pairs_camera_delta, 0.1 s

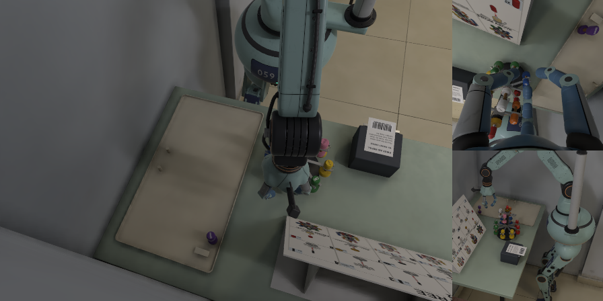R 125 83 734, 7 44 90, -90 -36 24, 32, tips 0 -24 146, 21 12 147, -21 12 146. Base. Camera 1677, -7 -45 -89

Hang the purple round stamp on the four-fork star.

position x=-43 y=+26 z=+16 rotation rx=-0.4 ry=+1.6 rz=+3.5 grip=-1 thumb thumb_x=+0 thumb_y=+0 thumb_z=+0 index index_x=+0 index_y=+0 index_z=+0 middle middle_x=+0 middle_y=+0 middle_z=+0 | base forward=+0 left=+0 turn_left=+0.0
